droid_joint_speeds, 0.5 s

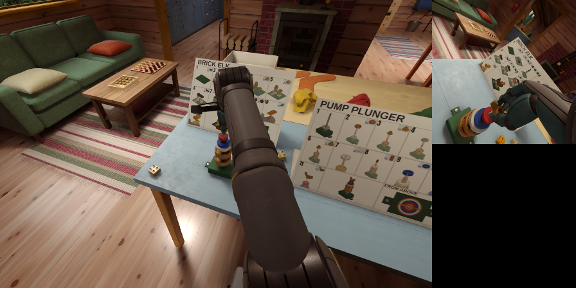R joints -98 27 -74 76 21 58 9, 436 334 985, 0 0 -100, 94 34 0, 12, tips 13 26 104, 20 49 105, 6 52 105. Torso joints 365. Base. Head 22 44. Camera 16 190 1341, 67 27 -69, 37 -93 0

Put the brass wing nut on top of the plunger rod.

[-0.03, 0.08, -0.04, -0.01, -0.02, 0.02, 0.16, 1.00, 0.000, 0.000, 0.000, 0.000, 0.000, 0.000, 0.000, 0.000, 0.000, 0.000, 0.000, 0.000, 0.000, 0.00, 0.00]
